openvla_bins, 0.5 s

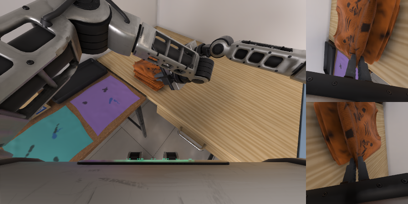R 113 -203 524, -61 -4 79, -49 -76 -42, 7. L 24 -114 469, -55 -11 83, 49 76 43, 7. Base. Head 0 58. Camera 1233, 0 -53 -85

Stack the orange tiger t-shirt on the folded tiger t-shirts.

131 136 137 131 126 130 15 131 136 136 130 125 130 11 128 128 128 128 128
